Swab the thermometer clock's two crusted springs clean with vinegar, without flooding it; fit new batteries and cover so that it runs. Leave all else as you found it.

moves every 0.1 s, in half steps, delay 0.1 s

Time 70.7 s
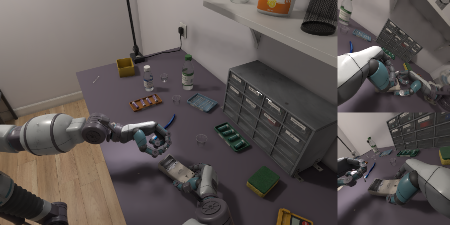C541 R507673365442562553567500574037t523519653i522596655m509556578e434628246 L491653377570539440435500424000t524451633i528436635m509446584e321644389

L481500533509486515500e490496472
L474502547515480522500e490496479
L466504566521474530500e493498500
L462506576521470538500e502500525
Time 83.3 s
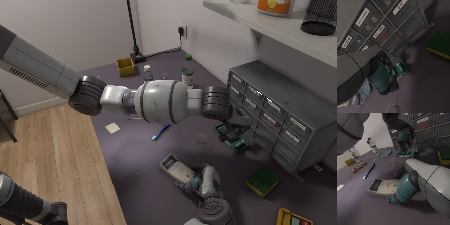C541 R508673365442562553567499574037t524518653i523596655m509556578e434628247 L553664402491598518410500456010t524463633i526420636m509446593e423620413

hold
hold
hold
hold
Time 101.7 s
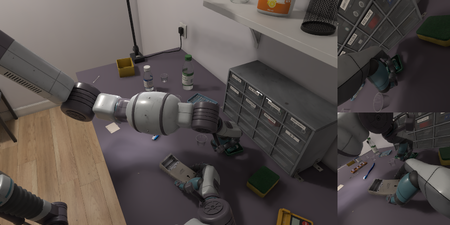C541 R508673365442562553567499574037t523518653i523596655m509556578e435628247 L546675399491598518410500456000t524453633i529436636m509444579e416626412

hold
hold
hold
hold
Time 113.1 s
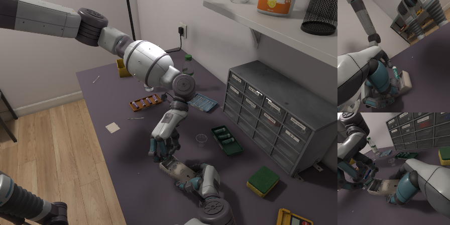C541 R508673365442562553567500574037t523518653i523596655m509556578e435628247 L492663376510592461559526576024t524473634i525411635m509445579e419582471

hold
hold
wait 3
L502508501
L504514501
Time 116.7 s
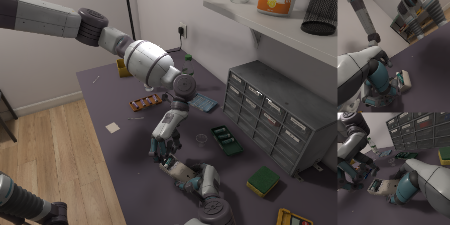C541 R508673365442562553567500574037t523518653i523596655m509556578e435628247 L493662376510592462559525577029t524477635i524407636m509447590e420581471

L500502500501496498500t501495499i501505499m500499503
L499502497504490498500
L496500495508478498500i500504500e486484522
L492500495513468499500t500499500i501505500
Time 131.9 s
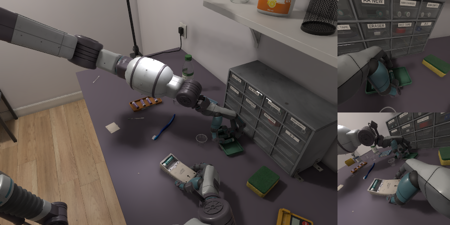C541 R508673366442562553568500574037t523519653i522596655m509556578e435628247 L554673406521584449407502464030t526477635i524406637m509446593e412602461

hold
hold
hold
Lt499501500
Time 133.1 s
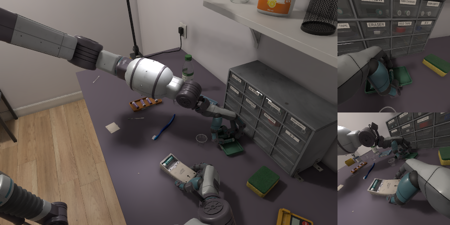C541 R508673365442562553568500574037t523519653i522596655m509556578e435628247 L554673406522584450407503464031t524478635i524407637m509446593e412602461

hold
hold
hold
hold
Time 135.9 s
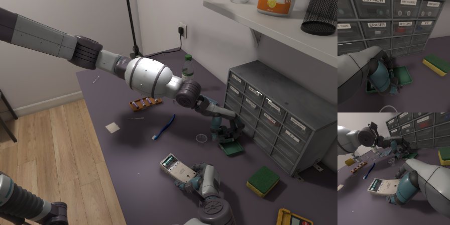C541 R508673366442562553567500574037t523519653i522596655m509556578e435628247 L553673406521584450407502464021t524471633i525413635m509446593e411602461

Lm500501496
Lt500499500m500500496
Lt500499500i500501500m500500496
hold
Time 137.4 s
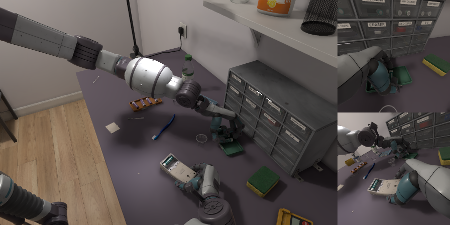C541 R508673366442562553567499574037t523519653i523596655m509556578e435628247 L553673406521584450407502464025t524474633i525411635m509445592e411602462

L493498503500520500500t500502500
L497502505t500498500
L497506501
L500506500
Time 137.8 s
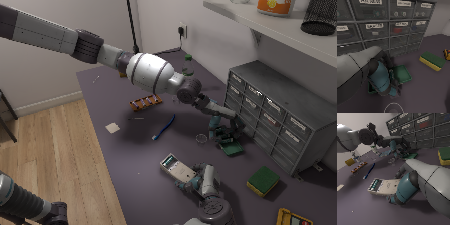C541 R508673366442562553567499574037t523519653i523596655m509556578e435628247 L552673406516584448404502474031t524477634i524407636m509445593e413597464

L500508500
L500510500
L500508500
L500508500
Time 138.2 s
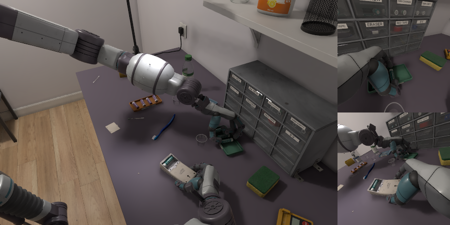C541 R508673366442562553567499574037t523519653i522596655m509556578e435628247 L552673406516584448404502474030t524477634i524407636m509445593e413597464

hold
hold
L500506500501500498500t499497499i500503499
L499504502502502497500t500496499i501504499
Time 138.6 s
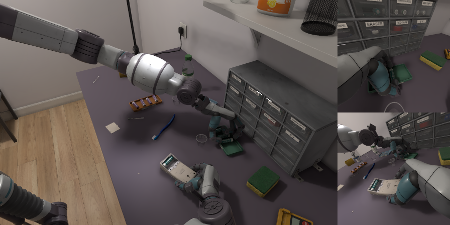C541 R508673365442562553568499574037t523519653i523596655m509556578e435628247 L552673406516584448404502474029t525476634i524408636m509445593e413597464

hold
L502502501t499496500i500504500
Lt499499500i500501500
L500502500t499497500i500503499m500500498
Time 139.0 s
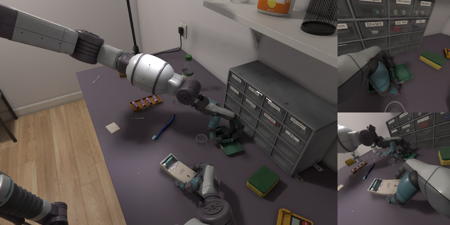C541 R508673365442562553567499574037t523519653i523596655m509556578e435628247 L552673406516584448403503475025t525474633i525411636m509445593e413597464

Lt500495499i501505498m500501496
Li501506498
Lt500494499i501507498m500500496
Lt500494498m500500496
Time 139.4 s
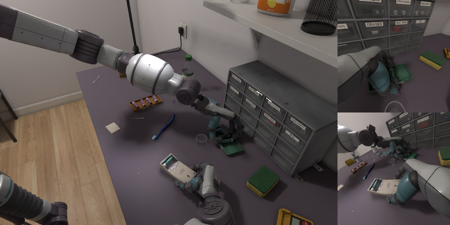C541 R508673365442562553567499574037t523519653i523596655m509556578e435628247 L552673406516584448403503474025t525474634i525411636m509446589e413598464

Lm500500496
Lm500500496
hold
Lm500500496
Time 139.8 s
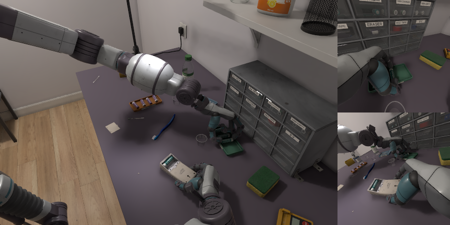C541 R508673365442562553567499574037t523519653i523596655m509556578e435628247 L551673406516584448403503474025t525473633i525411636m509446584e413598464

L501498498
L500492500m500500497
L502482501m500499498
L500470500e497488512
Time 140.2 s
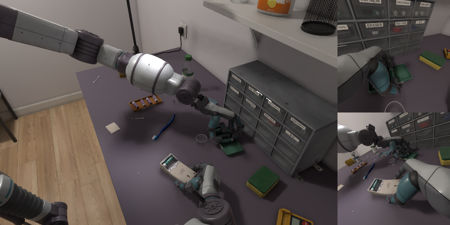C541 R508673366442562553567499574037t523519653i523596655m509556578e435628247 L551672406517584448403503474025t525473633i525411636m509446580e413597465

L489456491501498498500e485492516
L475448484504492498500e469506518
L449456469508486498500
L429470456512480496500
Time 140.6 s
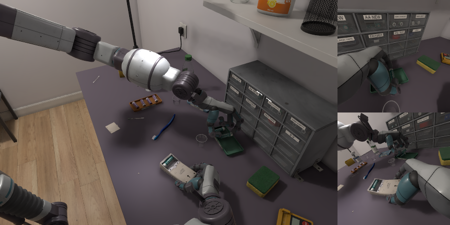C541 R508673366442562553567499574037t523519653i523596655m509556578e435628247 L546662403520585452405505469025t525473633i525411636m509445580e406599468

L412476448515474495500
L401480443518470495500e424570474
L392488439519468496500e432568465
L387496438521466497500e441568454
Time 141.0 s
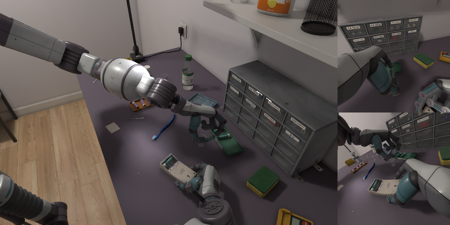C541 R508673366442562553567499574037t523519653i523596655m509556578e435628247 L527658393532589467413513452025t525473633i525411636m509445580e391613464

L386504440521466497500e450566446
L386508440520466499500e458562437
L399516446519470500500e465554437
L421526456516476501500e475544443
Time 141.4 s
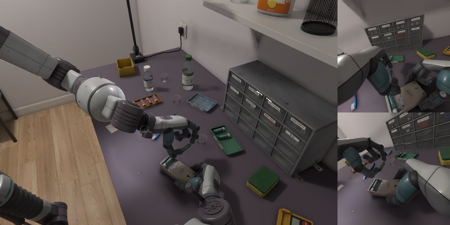C541 R508673365442562553567499574037t523519653i523596655m509556578e435628247 L504659382540591488427523435025t525473633i525411636m509445579e381625452

L451534473511486502500
L477536487505494503500
L497526498
L501514498
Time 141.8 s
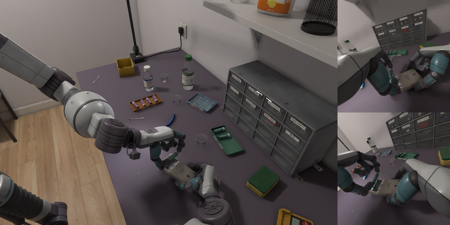C541 R508673366442562553567499574037t523519653i523596655m509556578e435628247 L498665379540592495432526431025t525473633i525411636m509445579e378629447

hold
hold
hold
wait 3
L498508499
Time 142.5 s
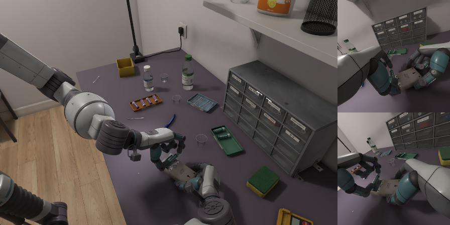C541 R508673365442562553567499574037t523519653i523596655m509556578e435628247 L498665379539592495432525432025t525473633i525411636m509445579e378629447

L498514499
L497516498
L498514499
L500514500
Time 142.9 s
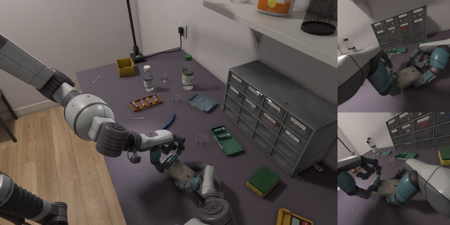C541 R508673365442562553567499574037t523519653i523596655m509556578e435628247 L497668379539592495432525432025t525473633i525411636m509445579e377630446

L500510500
L500506500
hold
hold
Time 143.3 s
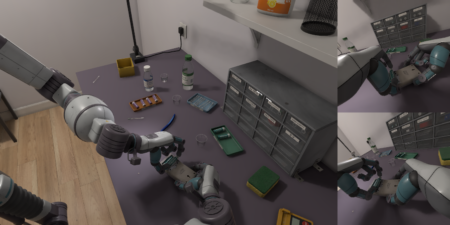C541 R508673365442562553567499574037t523519653i523596655m509556578e435628247 L497669378539592494432525431025t526473633i525410636m509445579e377630446

Lt499497500i500504499
Lt499500500i500501500
Lt500501500i500499500
hold
Lt500502500i500498500
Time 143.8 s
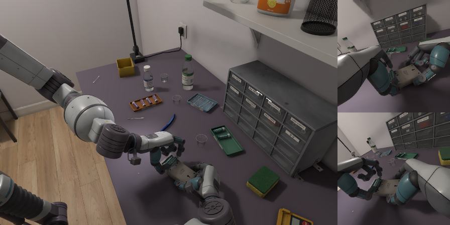C541 R508673365442562553567499574037t523519653i523596655m509556578e435628247 L497669378539592494432525431025t526473633i525410636m509445579e377630446

Lt500503500i500498500
Lt499505502i499497500
Lt499505503
Lt499505503
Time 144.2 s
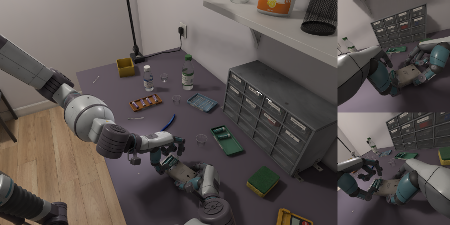C541 R508673365442562553567499574037t523519653i523596655m509556578e435628247 L498669378539592494432525431029t526476633i524407636m509445579e377630446

Li500499500
Lt499504502
Lt498504502
Lt498505502
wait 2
L500496500t498505501
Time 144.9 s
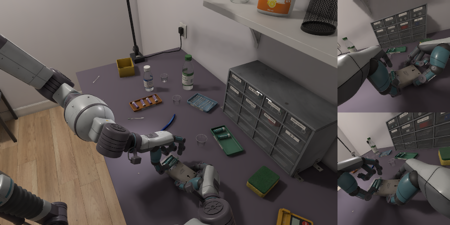C541 R508673365442562553567499574037t523519653i523596655m509556578e435628247 L498669379539592494432525431031t526477635i524406636m509445579e377630446

L499484502e506496506
L500474500e509494508
L500472500t499501500i500500501m500500502
L500484500t500497498m500501507
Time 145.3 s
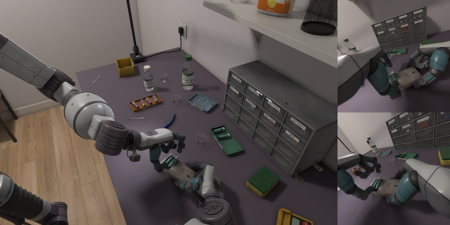C541 R508673365442562553567499574037t523519653i523596655m509556578e435628247 L497664379539592495432525432035t524481636i524406636m509445580e378629447

L500494500t500496498i500501500m500500507
Lm500500508
Lm500500507
Lt500498499i501502499m500500506
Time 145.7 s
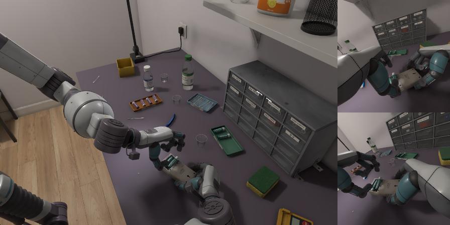C541 R508673365442562553567499574037t523519653i523596655m509556578e435628247 L497663379539592495432525432030t524477634i524407636m509446589e378629447

L502502501501504503500t500495499i501505499
L503500502499510504500
L506500506497522508500i500504500
L508500510497532512500t500497500i500505500
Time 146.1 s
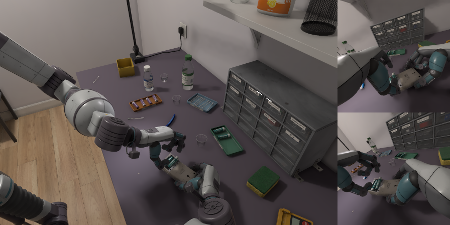C541 R508673365442562553567499574037t523519653i523596655m509556578e435628247 L498664379536593492426523437024t524473633i525412635m509445593e378627450

L511502512495542516500t500497500i500505500e513446571
L512500510492550519500t500497500i501505500e521434578
L513500513494552520500t500497500i501505500e526428577
L511500512493554522500t500497500i501505500e532426571
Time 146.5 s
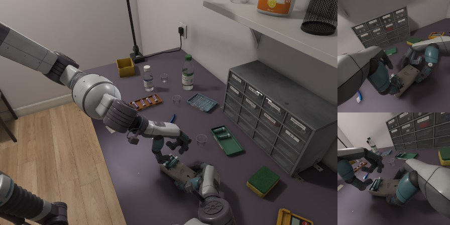C541 R508673366442562553567500574037t523518653i523596655m509556578e435628247 L499664380519596480407511464017t524469633i526418635m509445593e383615465

L512500510491554521500t500497500i500505500e539424564
L514498512491554521500t500497500i500505500e546422554
L514500512491552521500t500497500i500505500e554424542
L516500513491552521500t500496500i501505500
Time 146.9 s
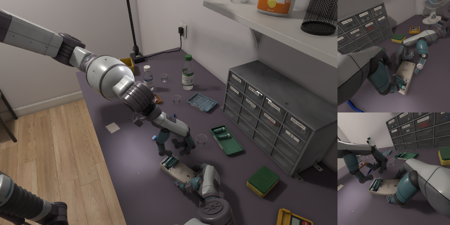C541 R508673366442562553567499574037t523518653i523596655m509556578e435628247 L501664382496596473400496501010t524465633i526424635m509445593e392600475

L515502510493554522500t500496500i501505500
L516500508493554522500t500496500i501504500
L516498508493552522500t500497500i500503500
L514500507491550521500t500496500
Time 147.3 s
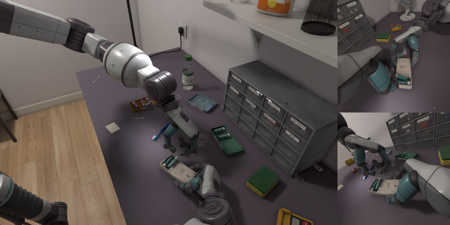C541 R508673365442562553567499574037t523519653i523596655m509556578e435628247 L503664384472593476409483538004t524461633i527429635m509445593e405589477

L514500504493546517500t500496500
L511500502495540516500t500495500
L509498501495528511500t500495500
L506500502497516508500t500497498i501503498m500500499
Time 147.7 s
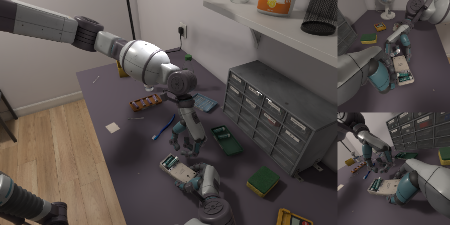C541 R508673365442562553567499574037t523518653i523596655m509556578e435628247 L504664385457588482425476562000t524456634i527430635m509445593e415588471

L502500501501508503500t500499500i500499500m499500500
L500500500t500499500i500499500
Lm500500501
hold
hold
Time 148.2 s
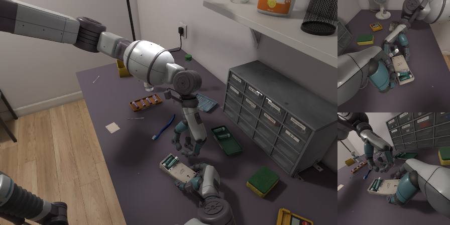C541 R508673365442562553567499574037t523519653i523596655m509556578e435628247 L504664385455588484428475565000t524454633i527429635m509445593e417588469

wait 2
L500512500
L499524502
L499532502
L500528500500502500500
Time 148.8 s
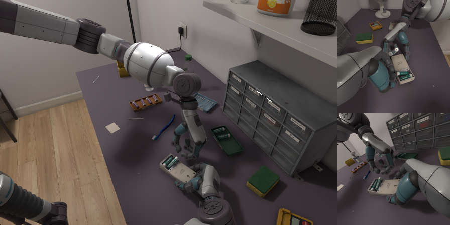C541 R508673365442562553567499574037t523519653i523596655m509556578e435628247 L504668385455588484428475565000t524454633i527429635m509445593e416589468

L494518494
L488508492
L487502491
L488502492
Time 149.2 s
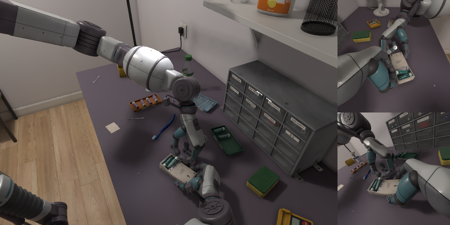C541 R508673365442562553567499574037t523519653i523596655m509556578e435628247 L502670384455588484429475565000t524454633i527429635m509445593e416591468

Rt502534492 L489502491e498496503
L488502490i500500501
L487502491504502498500
L486508493508502495500
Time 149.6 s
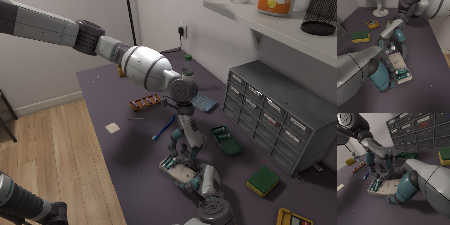C541 R508673365442562553567500574037t523518653i523595655m509556578e435628247 L500670383455588485428475565000t524454633i527430635m509445593e415590469

L488512492511504490500
L490514493514506485500
L489508491524510478500
L489504491537514469500i499499502
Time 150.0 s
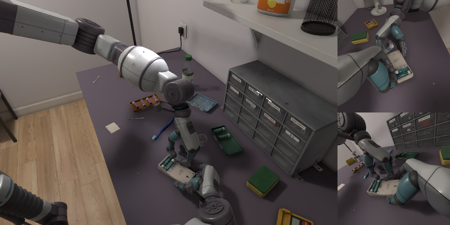C541 R507673365441562552566500575038t523517653i523594655m509556578e435628247 L500671383465593497428475565000t525454633i527430635m509445593e415588470

Ri503469492 L488504490544518462500
L488504492546518459500
L488506492549518458500
L490510493549518458500
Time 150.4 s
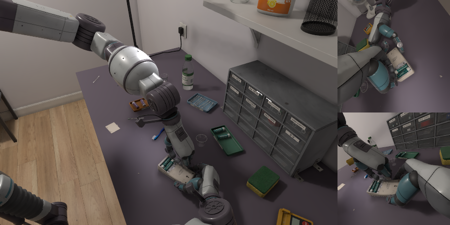C541 R507673365441561552566500575038t523517653i523594655m509556578e435628247 L500671383494595530428475565000t524454633i527430635m509445593e416586471

L493510496543516464500e508514484
L496510499533512471500i499498502e507512486
L499504502520506484500
L503498502507502497500
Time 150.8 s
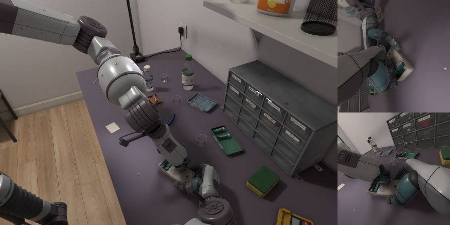C541 R507673365441562552566500575038t523517653i523594655m509556578e435628247 L500670383516585550428475565000t524454633i527430636m509445593e417589468

Rt503536492 L505490503497498508500
L506480506491494518500
L499476516484490535500i500500499
L494476524477484550500i500501499
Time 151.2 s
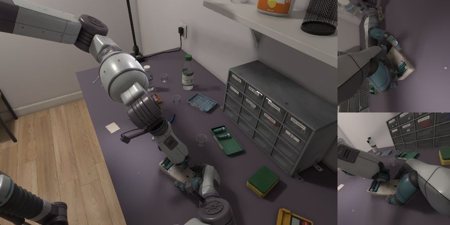C541 R508673365442562553567500574038t523517653i523594655m509556578e435628247 L500667384503589546429470564000t524454633i527428637m509445593e419585469

L490478529474482555500i500501499
L491478528472482553500i500501499
L492484523477484547500e511484502
L493488517480486537500
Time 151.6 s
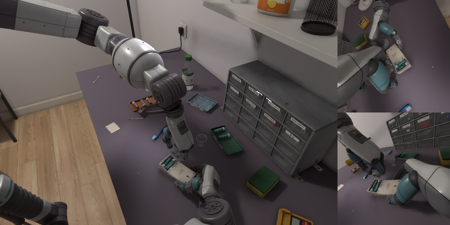C541 R508673365442562553567499574038t523517653i523594655m509556578e435628247 L496662389466590528435457562000t524454633i527429636m509445593e421580471

L497492512487490527500
L497496508492494516500
L499498504497498508500
hold
